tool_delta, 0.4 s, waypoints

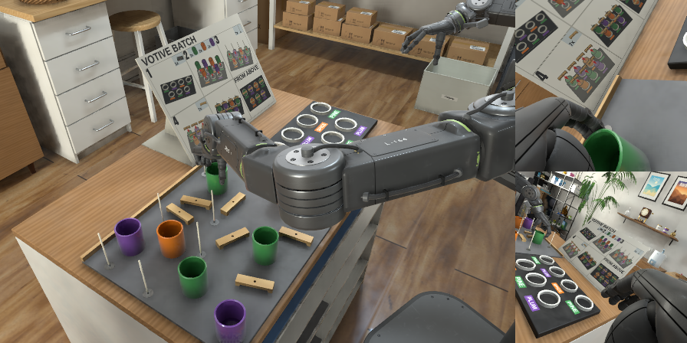R 479 475 1149, -34 90 -28, -94 -34 5, 81, tips 13 -10 103, 18 89 104, 3 90 105, -11 90 102, -24 88 86. L -94 602 759, 0 100 0, 46 0 -89, 45, tips 13 -8 104, 20 -66 105, 6 -66 105, -8 -34 49, -18 -34 44. Base. Camera 662, 0 62 79, 100 -1 0

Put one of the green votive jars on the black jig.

R500500500i500500500 L522490470500500500485t501484499i499508499m500508498r500499498l500500500 B500500500
